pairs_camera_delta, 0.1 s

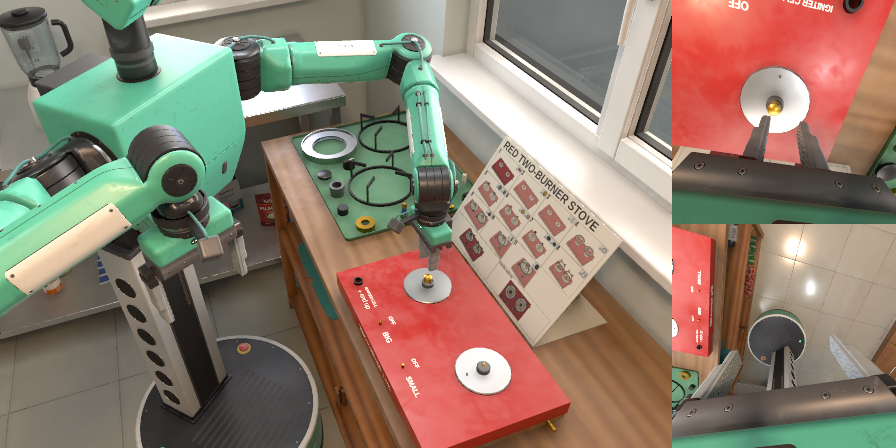R -181 88 797, 5 75 65, -73 48 -49, 110. L 208 79 1304, 6 76 65, -34 -60 73, 34. Base. Camera 1055, -6 -76 -65

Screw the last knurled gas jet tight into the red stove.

R: position x=+0 y=-1 z=+1 rotation rx=-0.1 ry=+0.0 rz=+0.0 | L: position x=+4 y=-28 z=+23 rotation rx=-0.5 ry=-6.5 rz=-5.5 | base forward=+0 left=+0 turn_left=+0.0
